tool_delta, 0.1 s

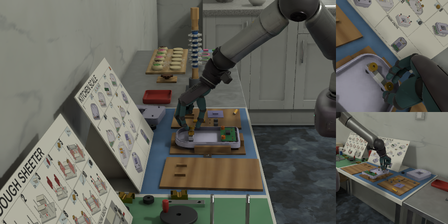R 63 585 1561, 1 100 1, -97 1 -22, 23, tips 15 28 124, 24 66 125, 6 66 125, -10 40 66, -21 39 60. Base. Camera 641, -1 33 94, 100 2 0

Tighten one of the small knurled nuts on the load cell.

R500500501500500500500t500500500i500501500m500499500r500500500l500500500
